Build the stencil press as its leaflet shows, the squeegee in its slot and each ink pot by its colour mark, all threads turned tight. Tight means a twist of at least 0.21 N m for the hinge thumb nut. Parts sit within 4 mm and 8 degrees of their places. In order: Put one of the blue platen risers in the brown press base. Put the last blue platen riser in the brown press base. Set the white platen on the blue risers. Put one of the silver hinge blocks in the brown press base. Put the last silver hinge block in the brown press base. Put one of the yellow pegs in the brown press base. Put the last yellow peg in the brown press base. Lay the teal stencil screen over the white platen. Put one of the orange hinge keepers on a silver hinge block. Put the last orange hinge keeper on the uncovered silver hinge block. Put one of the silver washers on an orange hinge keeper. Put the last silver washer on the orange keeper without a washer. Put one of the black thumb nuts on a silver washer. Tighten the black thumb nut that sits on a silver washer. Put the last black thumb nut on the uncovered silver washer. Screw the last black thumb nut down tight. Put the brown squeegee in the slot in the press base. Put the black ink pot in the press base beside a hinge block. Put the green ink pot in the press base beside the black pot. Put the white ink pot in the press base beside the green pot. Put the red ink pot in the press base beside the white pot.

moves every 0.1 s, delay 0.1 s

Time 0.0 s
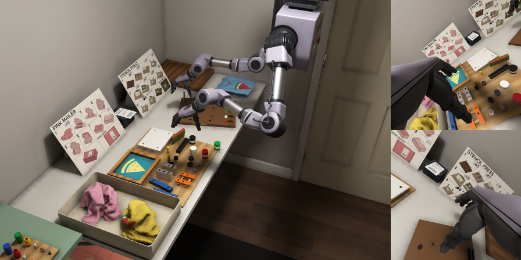C536 R486816773500600501409500541096t515488623i526605624m505606625r484606622l460602603e590758758 L497788651500600500592500460096t515512623i526395624m505394625r484394622l460398603e585745592

hold
R500500501
R499500503501502502500
R498501508503504504500
R497502513505506507500
R495501519507507510500
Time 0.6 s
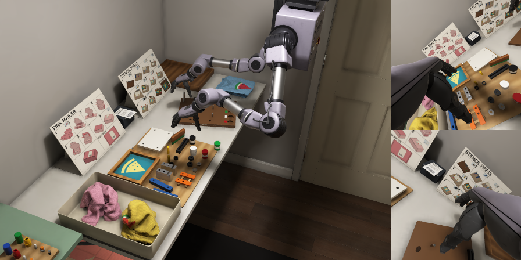C536 R486816775498600503410497543096t515488623i526605624m505606625r484606622l460602603e590758758 L497788651500600500592500460096t515512623i526395624m505394625r484394622l460398603e585745592

R494499523508508514500
R494497524509508517500
R494494524510507521500
R494491520510504523500
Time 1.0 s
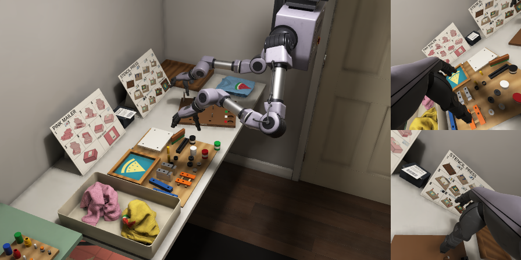C536 R483816784480597515418475551096t515488623i526605624m505606625r484606622l460602603e593760758 L497788651500600500592500460096t515512623i526395624m505394625r484394622l460398603e585745592

R495488515510500525500
R497486507509494526500
R498478501510488527500
R500467497513482525500
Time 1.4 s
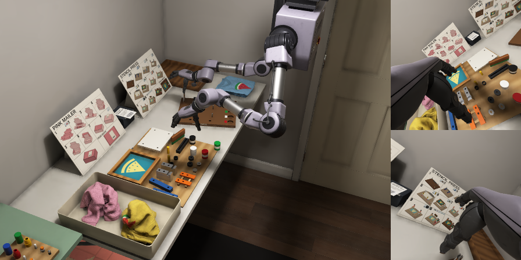C536 R479810791449582527432442546096t515488623i526605624m505606625r484606622l460602603e600764757 L496788651500600500592500460096t515512623i526395624m505394625r484394622l460398603e585745592

R503460490516477522500e520508499
R510465482517473516500
R517475473516469510500
R525488469514467502500
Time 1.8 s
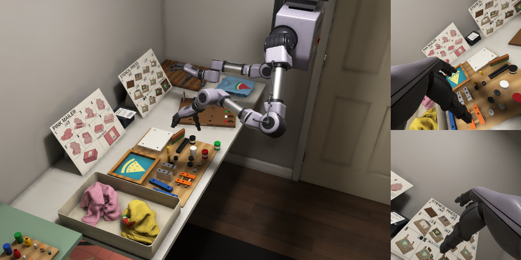C536 R479796787420556519445417512096t515488623i526605624m505606625r484606622l460602603e608767756 L496788651500600500592500460096t515512623i526395624m505394625r484394622l460398603e585745592

R533502470513467494500
R540515474512470486500
R547524481511473480500
R552528490510478475500
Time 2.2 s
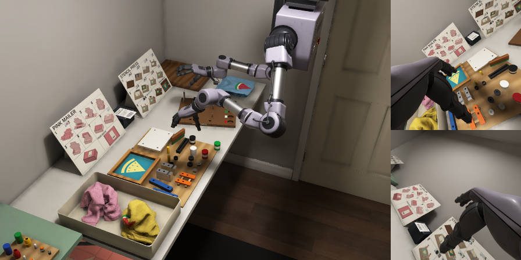C536 R492796773420560493444423471096t515488623i526605624m505606625r484606622l460602603e617770756 L497788651500600500592500460096t515512623i526395624m505394625r484394622l460398603e585745592

R555530499509483472500
R556528507509488470500
R555524512509493471500
R553519515508497472500
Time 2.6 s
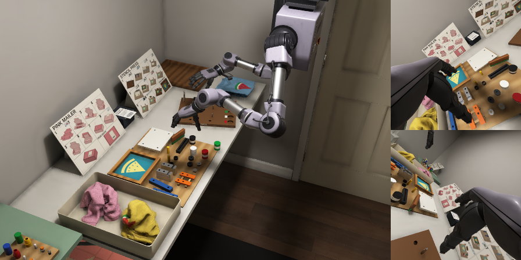C536 R513807771447583485433448448096t515488623i526605624m505606625r484606622l460602603e625772756 L497788651500600500592500460096t515512623i526395624m505394625r484394622l460398603e585745592

R549515516507500474500
R542509516506502478500
R535505514506502482500
R527503511505502486500
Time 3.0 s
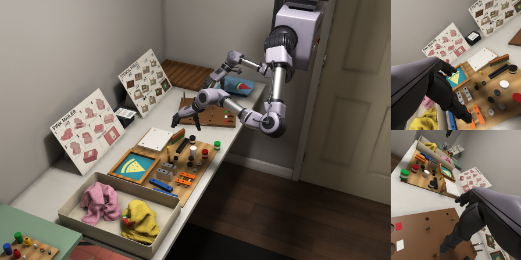C536 R537815778485599495420485442096t515488623i526605624m505606625r484606622l460602603e630772756 L496788651500600500592500460096t515512623i526395624m505394625r484394622l460398603e585745592

R516501507503502491500
R507501503501501495500
R502500501
hold
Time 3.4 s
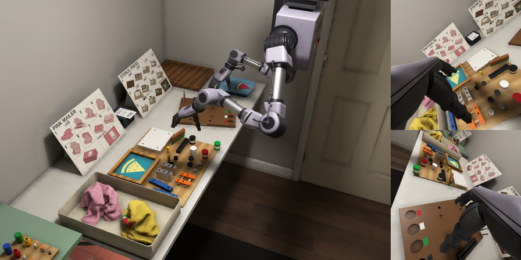C536 R546816782500600500417500444096t515488623i526605624m505606625r484606622l460602603e632772756 L497788651500600500592500460096t515512623i526395624m505394625r484394622l460398603e585745592

hold
hold
L506500509501505502500
L513501520502511504500
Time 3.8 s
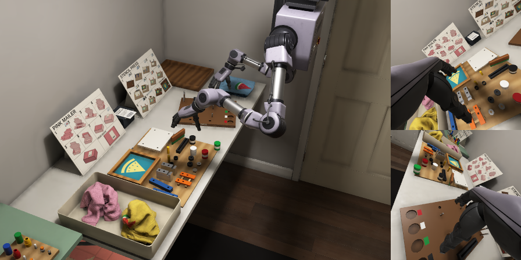C536 R546816782500600500417500444096t515488623i526605624m505606625r484606622l460602603e632772756 L497788651500600500592500460096t515512623i526395624m505394625r484394622l460398603e585745592

L521502531503516506500
L525502538505520507500
L529502545506525507500
L530502548507527507500
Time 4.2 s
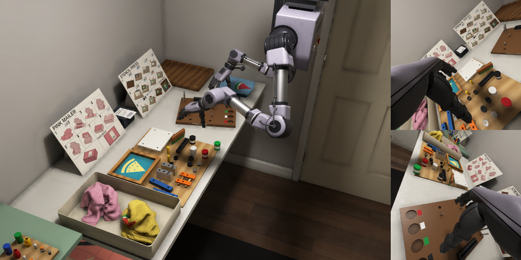C536 R546816782500600500417500444096t515488623i526605624m505606625r484606622l460602603e632772756 L505789665492599506578510439096t515512623i526395624m505394625r484394622l460398603e593753600

L532502551509527507500
L532502550510527506500
L529502546510525505500
L524502539508522504500
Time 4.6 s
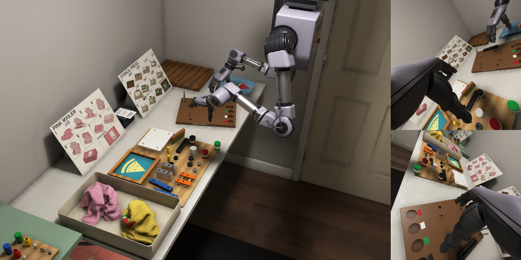C536 R546816782500600500417500444096t515488623i526605624m505606625r484606622l460602603e632772756 L518790686487597521549525416096t515512623i526395624m505394625r484394622l460398603e604762615

L519502532507518502500
L514501523505513501500
L507500512503507500500
hold
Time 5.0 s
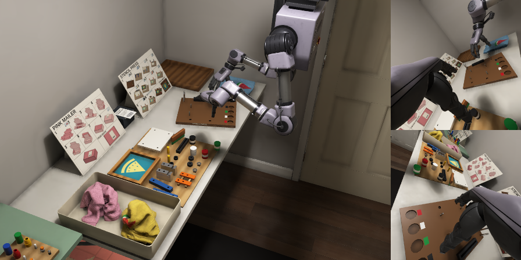C536 R546816782500600500417500444096t515488623i526605624m505606625r484606622l460602603e632772756 L525790698489594532528534410096t515512623i526395624m505394625r484394622l460398603e607767627

L500500500501501499500
hold
hold
hold
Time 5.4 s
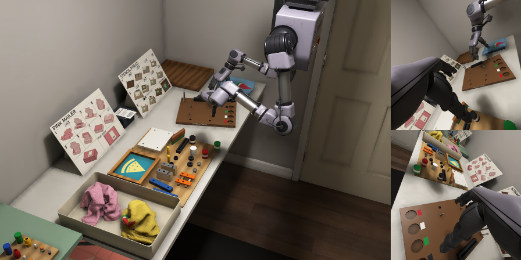C536 R546816782500600500417500444096t515488623i526605624m505606625r484606622l460602603e632772756 L525790698490594533527534410096t515512623i526395624m505394625r484394622l460398603e606767626

Rr500499500
Rr502480501l502492504
Rr504448487l508464505
Rr505438457l512440485
Rr503459447l510447457
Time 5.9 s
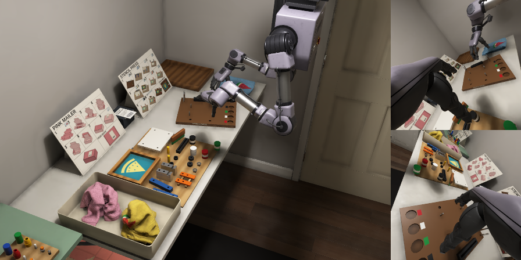C536 R546816782500600500417500444096t515488623i526605624m505606625r487567616l466577610e632772756 L525790698490594533527534410096t515512623i526395624m505394625r484394622l460398603e606767626

Rr500486461l505474455
hold
Rr500500495l500501491
Rl500501496
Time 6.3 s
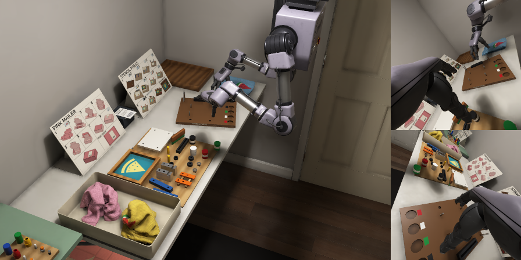C536 R546816782500600500417500444096t515488623i526605624m505606625r489539568l473537563e632772756 L525790698490594533527534410096t515512623i526395624m505394625r484394622l460398603e606767626

B501504502
B503511504
B504519508
B506527511
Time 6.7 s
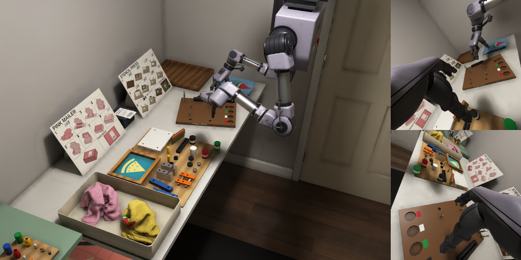C536 R545816780500600500418500443096t515488623i526605624m505606625r489540566l473538560e630772755 L524790697490594533527534410096t515512623i526395624m505394625r484394622l460398603e605767625

B508535515
B510542517
B511548520
B512555522
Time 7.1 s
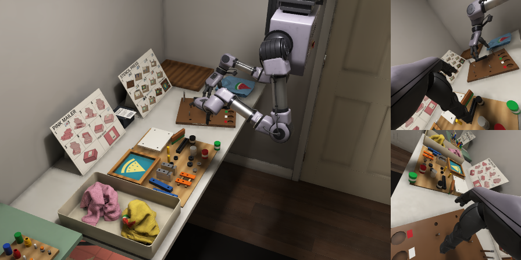C536 R531816763500600500420500439096t515488623i526605624m505606625r489540566l473538560e620772744 L515790679489594533531535412096t515512623i526395624m505394625r484394622l460398603e600767613

B512559524
B513563526
B514567528
B515570529
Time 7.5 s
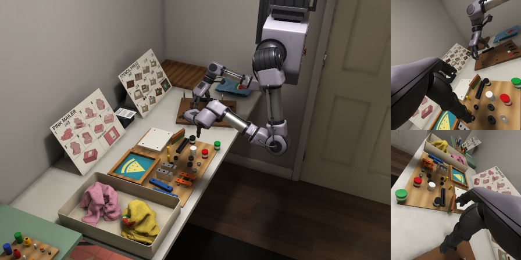C536 R515816739500600500424500435096t515488623i526605624m505606625r489540566l473538560e603772723 L504790654487594532537534414096t515512623i526395624m505394625r484394622l460398603e592767591

B516573530
L500500499 B515573530
B515573530
B515571530
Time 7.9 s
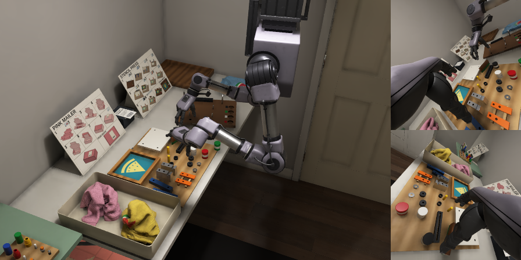C536 R492816700500600500431500428096t515488623i526605624m505606625r489540566l473538560e584772696 L490790614484594530545535418096t515512623i526395624m505394625r484394622l460398603e585767564

B515571530
B515568528
B514565527
B513560525
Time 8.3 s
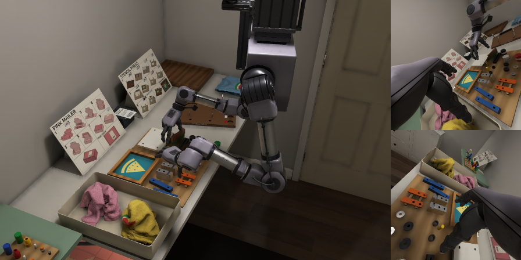C536 R476816664500600500437500422096t515488623i526605624m505606625r489540566l473538560e568772668 L481790578481594529552534422096t515512623i526395624m505394625r484394622l460398603e579767536

B512555523
B511550520
B509542517
B508537515
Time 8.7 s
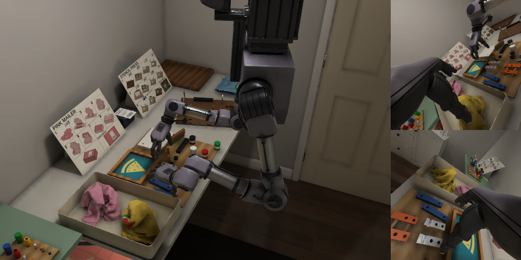C536 R466816637500600500442500418096t515488623i526605624m505606625r489540566l473538560e557772644 L476790551479594528556535425096t515512623i526395624m505394625r484394622l460398603e577767514

B507529512
B505520509
B503512506
hold
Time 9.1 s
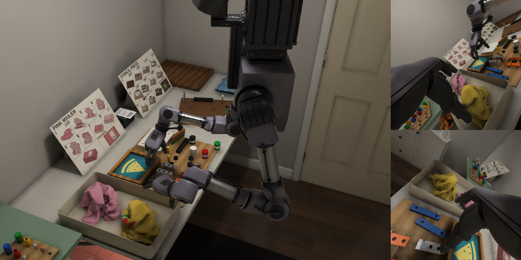C536 R461816622500600500445500416096t515488623i526605624m505606625r489540566l473538560e551772631 L474790537479594527559535427096t515512623i526395624m505394625r484394622l460398603e576767502

hold
hold
hold
hold
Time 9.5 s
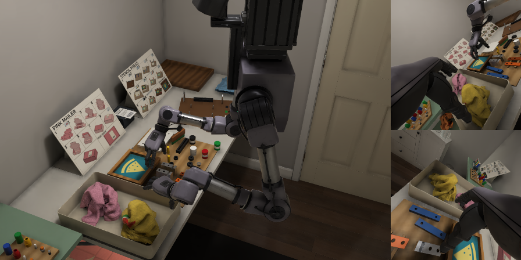C536 R461816622500600500445500416096t515488623i526605624m505606625r489540566l473538560e551772630 L474790537479594527559534427096t515512623i526395624m505394625r484394622l460398603e576767501

hold
R500502500
R500510500t500503501i500497501m500496500
R500520500t500507501i499493501m500493500
R500531501t500510501i499490501m500490500
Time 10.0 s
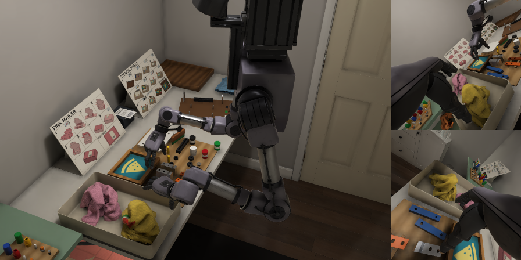C536 R461818622500600500445500416096t515488623i526605625m505606625r489540566l473538560e551772630 L474790536479594527559534427096t515512623i526395624m505394625r484394622l460398603e576767501

R500538501t500511500i499490500m500489500
R500539501t500510500i499490500m500489500
R500538501t500510500i499490500m500489500
R500531501t500511500i499490500m500489500
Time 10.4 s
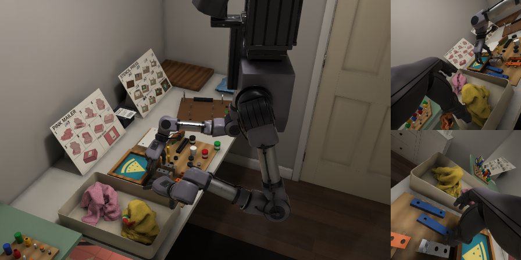C536 R461832622501600500445500416075t515501624i525591626m505592625r489540566l473538560e550772631 L474790536479594527559534427096t515512623i526395624m505394625r484394622l460398603e576767501

R500523501t500511500i499490500m500489500
R500512500t500511500i499490500m500489500
Rt500510500i499489500m500489500
Rt500509500i499495500m500495500
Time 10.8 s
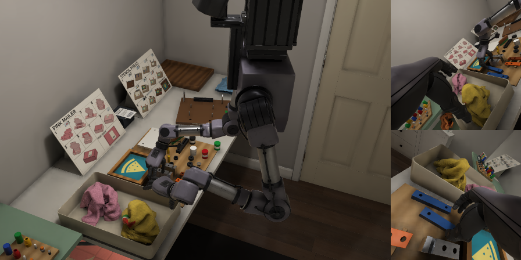C536 R461842622500600500445500416049t515514624i523579626m505578625r489540566l473538560e548772632 L474790536479594527559534427096t515512623i526395624m505394625r484394622l460398603e576767501

Rt500502500i500495500m500496500
Rt500503500
R500503500t500503499i500495499m500497499r500500499
R500508501t500499500i500499500m500499500r500501500
